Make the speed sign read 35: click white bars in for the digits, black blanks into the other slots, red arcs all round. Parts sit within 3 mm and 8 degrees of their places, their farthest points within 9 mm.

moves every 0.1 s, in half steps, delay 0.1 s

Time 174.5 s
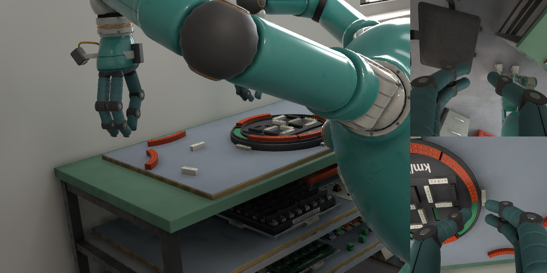C516 R524577605496600497423495436017t500482645i512517646m488517647e582529657 L462558476498600495534506594023t500521645i512480646m488480646e503519419

hold
hold
hold
hold
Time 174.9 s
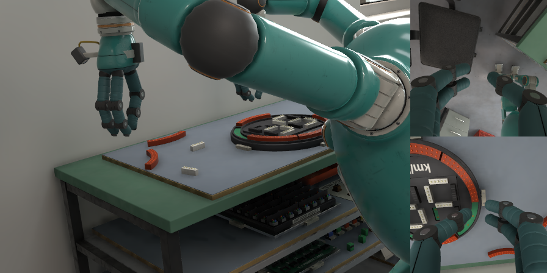C516 R525577605496600496423494436017t500482645i512517646m488517647e582529657 L463557476498600494534506594023t500521645i512480646m488480646e504519419

R494502501500496500500t500498500i500502500m500502499
R489504504500490500500
R482506507500482500500m500502500
R475508507500474500500
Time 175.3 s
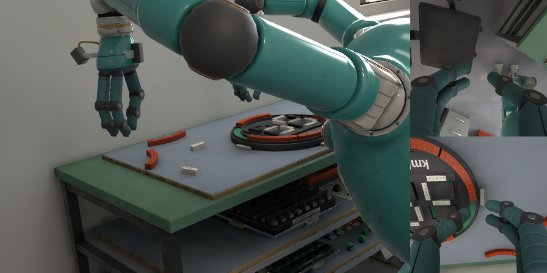C516 R523578606496600496427494432020t500481645i512518646m488518646e581529657 L463557476498600494534506594023t500521645i512480646m488480646e503519419

R468512509500468500500
R464514511500464500500
R464516511500462500500
R464516511502462501500
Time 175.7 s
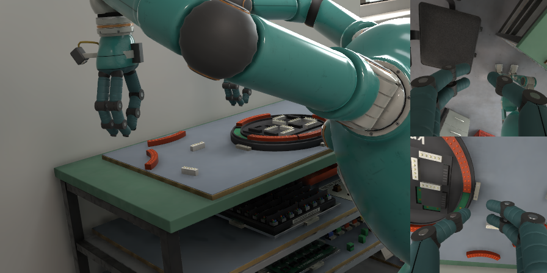C516 R515581608498600495448494414021t500480645i512519646m488519647e575532656 L462558476498600494534506594023t500521645i512480646m488480646e503519419

R462516512502462501500
R462516512500462500500
R463516513500462500500
R464518511499462502500e478506493
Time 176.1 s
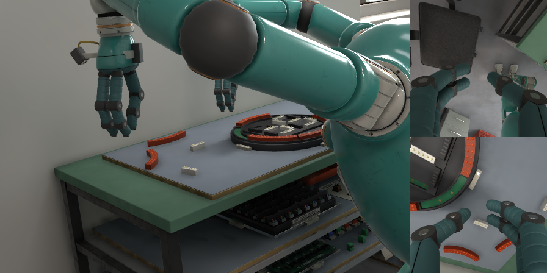C516 R507585611499600494475494403021t500480645i512519646m488519647e569535655 L462558476498600494534506594023t500521645i512480646m488480646e503519419

R464518511500462503500
R464518511502462501500
R466520509500462500500
R466520509500462500500
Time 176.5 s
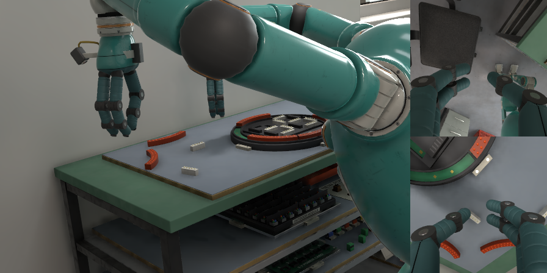C516 R500589613501600494503494400021t500480645i512519646m488519647e563537653 L462558476498600494534506594023t500521645i512480646m488480646e503520419

R464522511502462501500
R466524509502460501500
R468524509499462502500
R470526510499462502500
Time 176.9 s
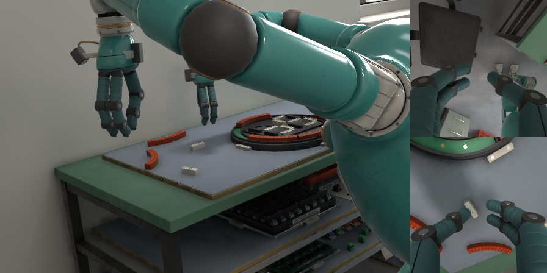C516 R492594615502600494532494405021t500480645i512519646m488519647e557541651 L462558476498600494534506594023t500521645i512480646m488480646e503519419

R471528509502462501500
R474530508502462501500
R482530504500468500500e488508493
R489526504500474500500
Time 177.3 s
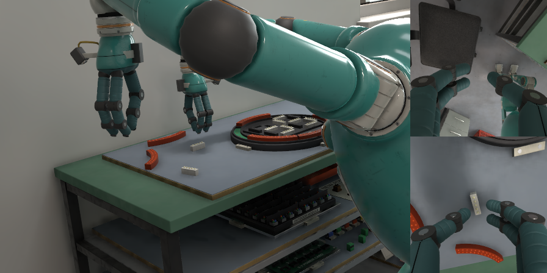C516 R487600617504600495556494417021t500480645i512519646m488519647e553545649 L462558476498600494534506594023t500521645i512480646m488480646e503519419

R494516501502482501500
R497512500502490501500
hold
hold
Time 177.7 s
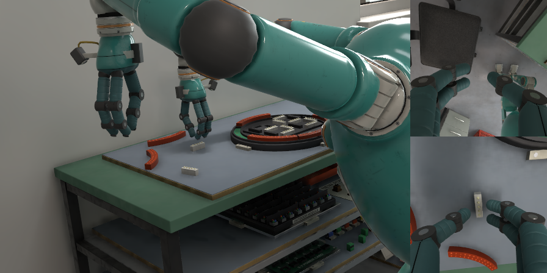C516 R486603617504600496564494423021t500480645i512519646m488519647e552546649 L462558476498600494534506594023t500521645i512480646m488480646e503519419

hold
R501514498499496502500
R501528498499494502500
R500532500
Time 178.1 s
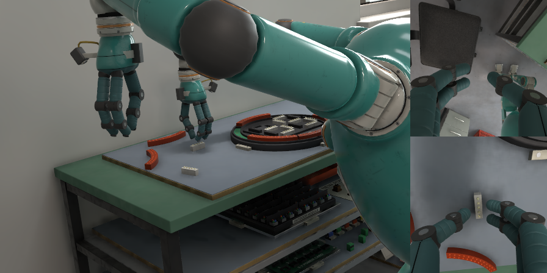C516 R486606617503600496565494424021t500480645i512519646m488519647e553547649 L462558476498600495534506594023t500521645i512480646m488480646e503519419

R498528499
R500516500
hold
R500500500
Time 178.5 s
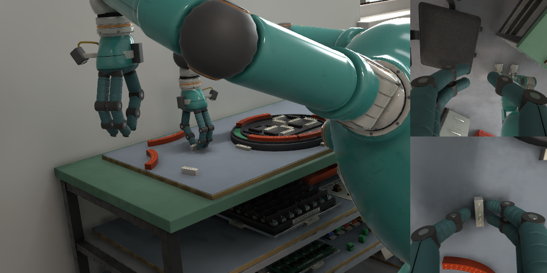C516 R486609617503600496566495425021t500480645i512519646m488519647e553549649 L462558476498600495534506594023t500521645i512480646m488480646e503519419

hold
Rt500504500i500496500m500496500
Rt500505500i500495500m500495500
Rt500505500m500495500
Rt500505500i500495500m500495500
Rt500505500i500495500m500495500
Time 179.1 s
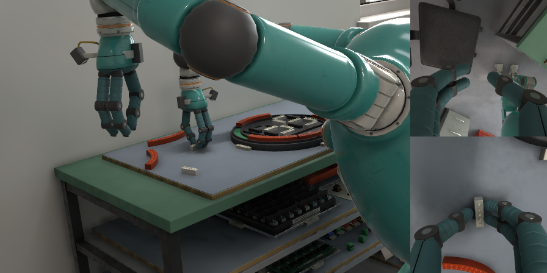C516 R486609617503600496566495425012t500485645i512514646m488514647e552549649 L462558476498600494534506594023t500521645i512480646m488480646e503519419

Rt500502500i500495500m500495500
Rt500503499i500498499m500497499
Rt500509496i500494497m500493497
Rt500516493i500490495m500489495
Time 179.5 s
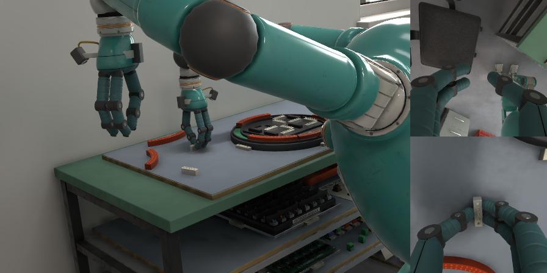C516 R486609617503600496566495425008t500486646i512512647m488512647e552549649 L462558476498600494534506594023t500521645i512480646m488480646e503519419

Rt500516492i500489495m500489495
R500498500t500516492i500488495m500488494
R502490501
R504480501m500487495
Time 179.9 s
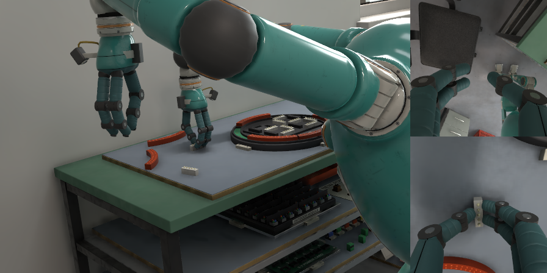C516 R486609617503600496566495425006t500488645i512512646m488511646e553548649 L462558476498600494534506594023t500521645i512480646m488480646e503519419

R517466507t500515493
R531456515
R556456529
R578462540
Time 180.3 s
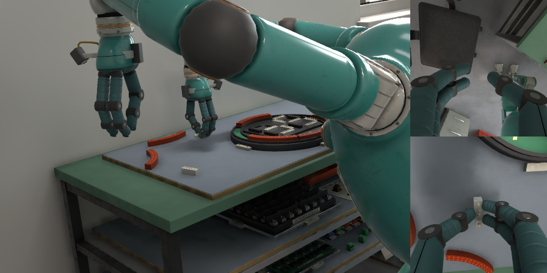C516 R493600620503600496566495425006t500488645i512512646m488511647e560544653 L462558476498600495534506594023t500521645i512480646m488480646e503519419

R588474545501502498500
R591486545e597470527
R593496546e603472522
R591502545500502500500
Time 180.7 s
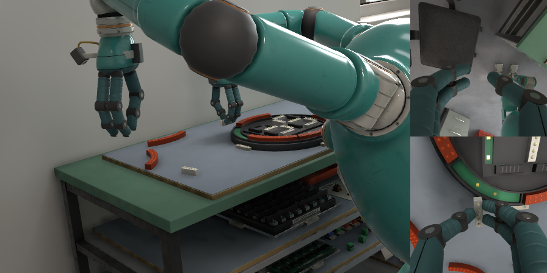C516 R513597630503600496565495424006t500488645i512512646m488511647e580539659 L462558476498600495534506594023t500521645i512480646m488480646e503520419

R577508537
R560512530
R539514518
R522514511500502497500
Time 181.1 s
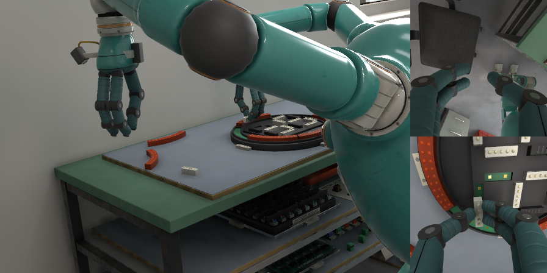C516 R526599637503600496564495423006t500488645i512512646m488511647e596536660 L463557476498600495534506594023t500521645i512480646m488480646e503520419

R508508506
R503502502
hold
hold
R500510500500498500500
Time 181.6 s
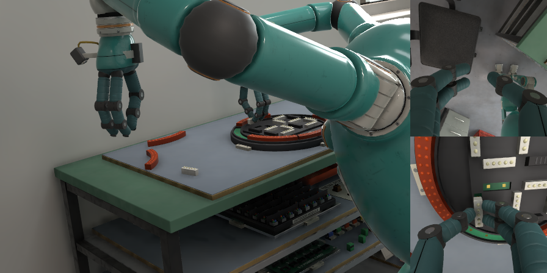C516 R528600637504600495563494423006t500488645i512512646m488511647e597536660 L462558476498600495534506594023t500521645i512480646m488480646e503520419

R501520498499496502500
R501520498
R500512500
R500510500
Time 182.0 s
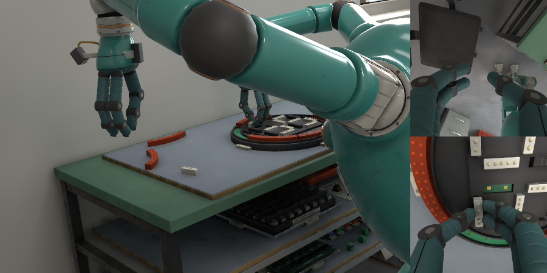C516 R528603637503600495565494424006t500488645i512512646m488511647e597537661 L462558476498600494534506594023t500521645i512480646m488480646e503520419

R500510500
hold
hold
Rt500512495i500491497m500490496
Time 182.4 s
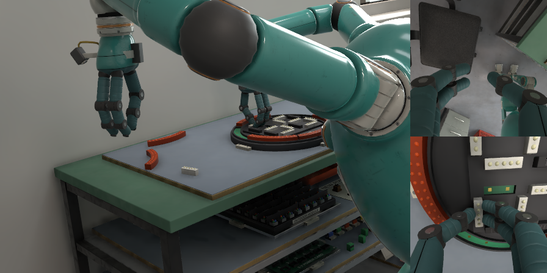C516 R528604637503600495565494424006t500488645i512512646m488511647e597537661 L462558476498600495534506594023t500521645i512480646m488480646e503519419

Rt500504499i500497499m500497499
R500500500t500499500i500501500m500501500
Rt500498500i500502500m500502500
R500500500t500497500i500503500m500503500
Rt500497500i500504500m500504500
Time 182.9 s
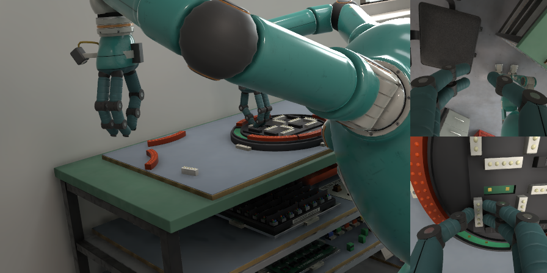C516 R528604637503600495565494424011t500485646i512513647m488513647e597537661 L462558476498600494534506594023t500521645i512480646m488480646e503520419

hold
Rm500503500
Rt500499500
Rt500499500
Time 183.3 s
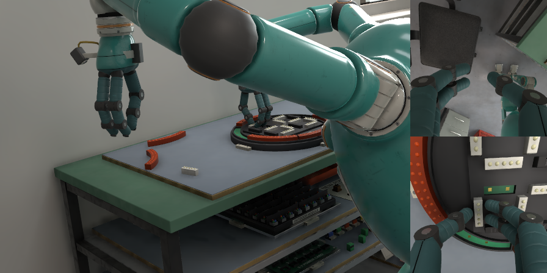C516 R528604637503600495565494424018t500483646i512517647m488517647e597537661 L462558476498600494534506594023t500521645i512480646m488480646e503520419

R500498500
R500488500503500502500
R499478502508502506500
R492478507513502509500
R488482513516502509500
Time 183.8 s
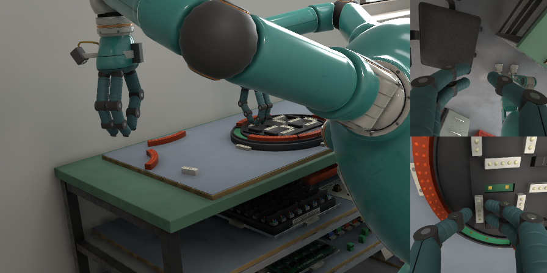C516 R527601638499600500564501423018t500482646i512517647m488518647e598536660 L462557476498600495534506594023t500521645i512480646m488480646e503519419

R488492513514500508500
R491502508508500506500
R496510505
R499514502502500501500
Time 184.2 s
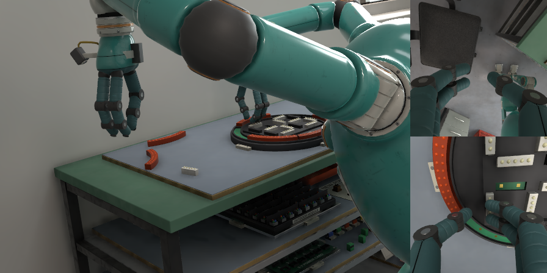C516 R525601640495600507564509424018t500482646i512517647m488517647e598536660 L462558476498600494534506594023t500521645i512480646m488480646e503520419

R500518500
R500524500
R500530500i500503501
R500536503i500504502m500504502
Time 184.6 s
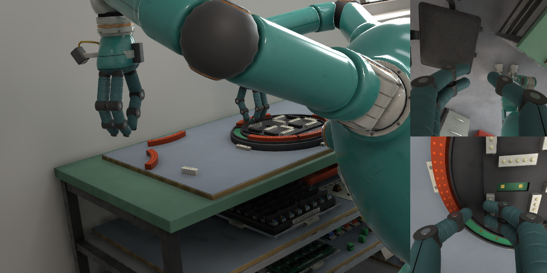C516 R525602640494600507564509424014t500482646i512513644m488514644e598536660 L463557476498600495534506594023t500521645i512480646m488480646e503519419

R499536504i500506504m500506503
Ri500507505m500507504
Ri500509505m500508505
Ri500510506m500509505
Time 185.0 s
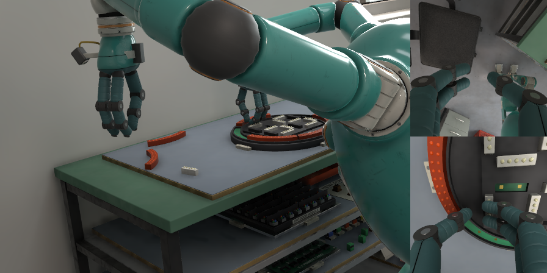C516 R525602639495600507564509424013t500482646i512513643m488513644e598536660 L463558475498600495534506594023t500521645i512480646m488480646e503519419

R496530505t500495500i500515506m500515506
R499510504i500517506m500516506
R495490504i500518506m500517505
R477480501498500499500i500517505m500517504
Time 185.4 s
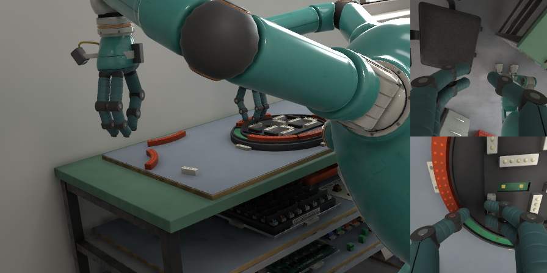C516 R524601641495600507564509424025t500478646i512520648m488520648e598536660 L462558476498600494534506594023t500521645i512480646m488480646e503520419

R452478497i500513502m500513502
R423484500497502498500i500499499m500499499e421514499
R403490503495502496500i500492497m500492498e405520494
R396496503494500495500i500491497m500491497e398522487
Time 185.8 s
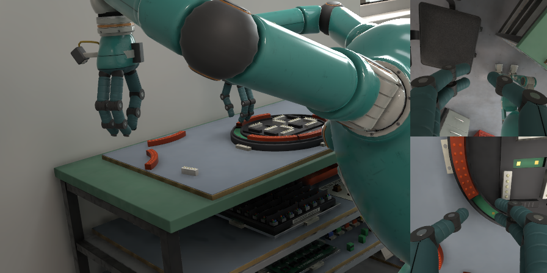C516 R510597640497600504563505423033t500477646i512528649m488528648e582539660 L462557476498600494534506594023t500521645i512480646m488480646e503520419

R397502501494500495500i500494498m500494498e397522478
R397504501495502496500e400518471
R397508501495502496500
R396510503494500498500
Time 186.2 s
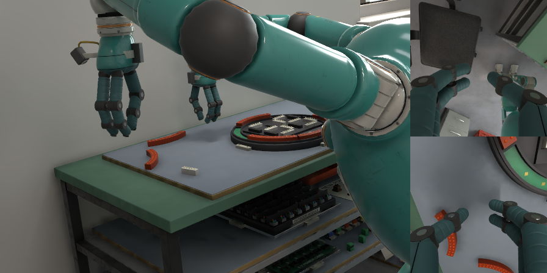C516 R487598641501600500563499422028t500477646i512522647m488522647e560544653 L462558476498600494534506594023t500521645i512480646m488480646e503519419

R400514504494500498500
R416516503497502498500
R434518501497502498500
R456518502
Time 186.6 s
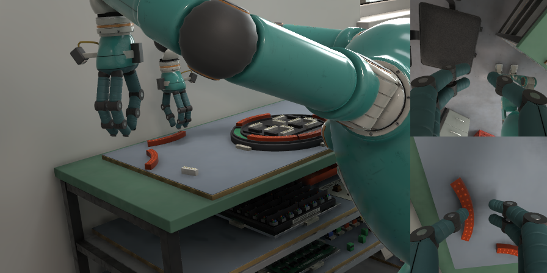C516 R469601641504600496562494422028t500477646i512522647m488522647e541548640 L462557476498600494534506594023t500521645i512480646m488480646e503519419

R478514503
R490508503
R497504500500500500500
hold
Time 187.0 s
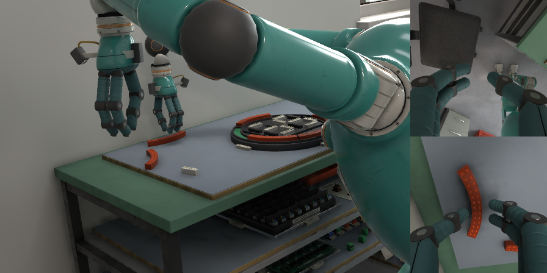C516 R466603641504600496563494422028t500477646i512522647m488522647e538549637 L463557476498600494534506594023t500521645i512480646m488480646e503519419

hold
R497506500
R496514502500498500500
R494520501
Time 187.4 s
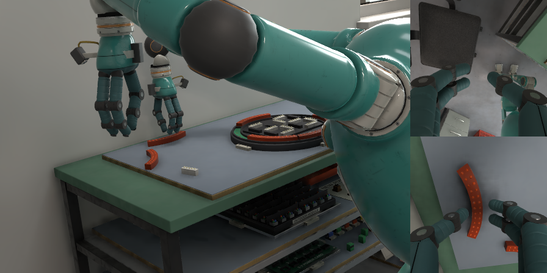C516 R465604641504600496563494423028t500477646i512522647m488522647e537550636 L463557476498600494534506594023t500521645i512480646m488480646e503519419

R497520500500498500500
R500520500
R500518500
hold
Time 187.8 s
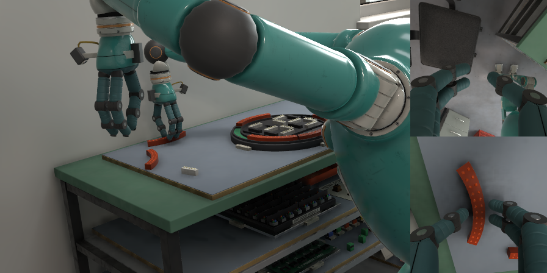C516 R465609641504600496564494423028t500477646i512522647m488522647e537552636 L462557476498600494534506594023t500521645i512480646m488480646e503519419

hold
R500500500
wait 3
Rt500506500i500495500m500495500
hold
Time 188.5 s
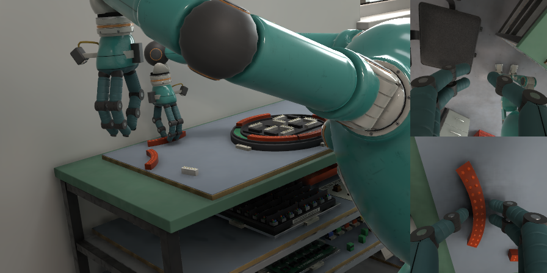C516 R465609641504600496564494423026t500478646i512521647m488521647e537552636 L462558476498600495534506594023t500521645i512480646m488480646e503519419

Rt500506500i500495500m500495500
Rt500506500i500494500m500495500
Rt500506500i500495500m500495500
Rt500501500i500494500m500495500
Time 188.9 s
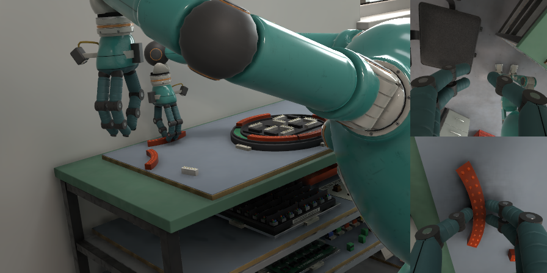C516 R465609641504600496564494423014t500485646i512516647m488516647e537552636 L462558476498600495534506594023t500521645i512480646m488480646e503519419

Rt500506497i500495498m500496498
Rt500512494i500491496m500492496
Rt500518492i500489495m500489495
hold
R500494500i500488495m500488496
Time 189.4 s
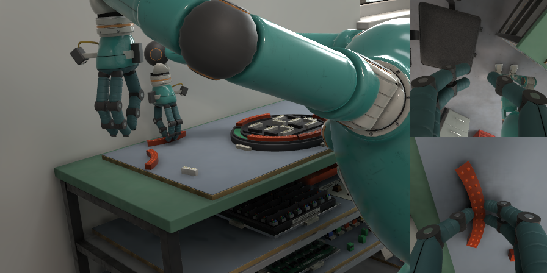C516 R465609641504600496564494423012t500486645i512515647m488515646e537552636 L462558476498600494534506594023t500521645i512480646m488480646e503519419

R501486498
R507476498500502500500
R515468496500506500500e520478517
R524468495500516500500
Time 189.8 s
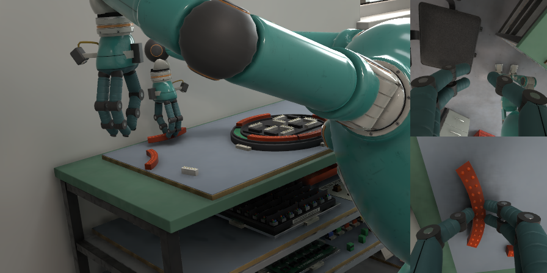C516 R466604641504600496562494422012t500486645i512514647m488515646e539549638 L462558476498600494534506594023t500521645i512480646m488480646e503520419

R526474495500526500500
R526478492500534500500
R526484492498536499500
R528486493498536499500
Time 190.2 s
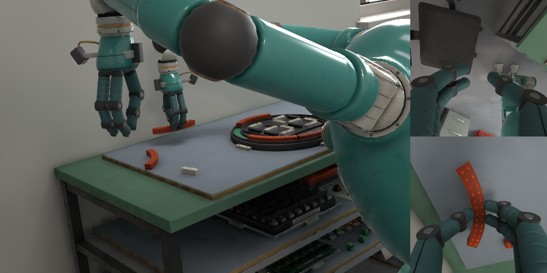C516 R472600639502600495542495410012t500486645i512514647m488515646e545547644 L462557476498600495534506594023t500521645i512480646m488480646e503520419

R529488494500536500500
R530490493500538500500
R529492491498538499500
R529494491498536499500
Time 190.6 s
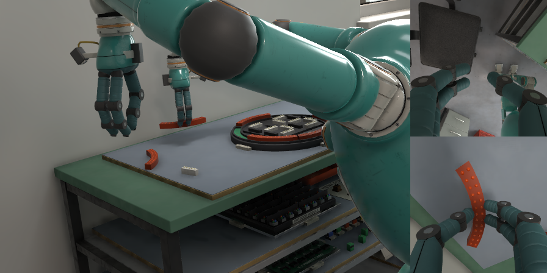C516 R478598637501600495516495401012t500486645i512514647m488515646e552546648 L462557476498600495534506594023t500521645i512480646m488480646e503520419

R529494491498536499500e528486516
R530494493500536500500
R530494490500536500500
R532498491498536499500
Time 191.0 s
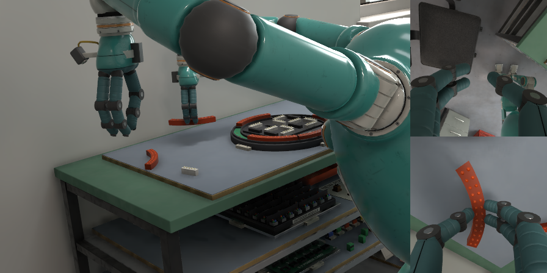C516 R485597636499600495489495401012t500486645i512514647m488515646e559543652 L462558476498600494534506594023t500521645i512480646m488480646e503519419

R530496493498538499500
R530498493498538499500
R529498491498536499500
R529500491500536500500
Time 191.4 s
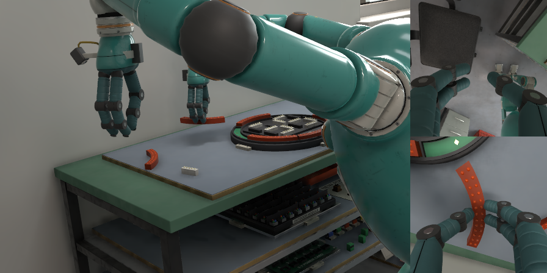C516 R491596634498600494462494408012t500486645i512514647m488515646e565542655 L462558476498600495534506594023t500521645i512480646m488480646e503520419

R530500493500536500500
R532500491498536499500
R532500491498536499500
R530500493500536497500
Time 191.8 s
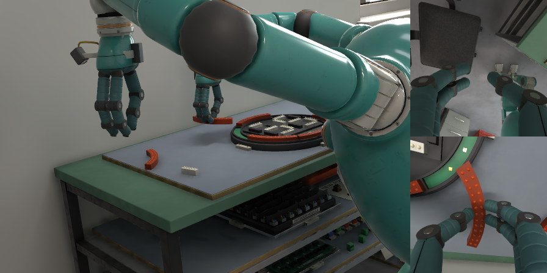C516 R498596632496600495438494422012t500486645i512514647m488515646e571541657 L462558476498600495534506594023t500521645i512480646m488480646e503520419

R529502491501538498500
R530502490500538500500e526486505
R532502491500536500500
R530502493498536499500
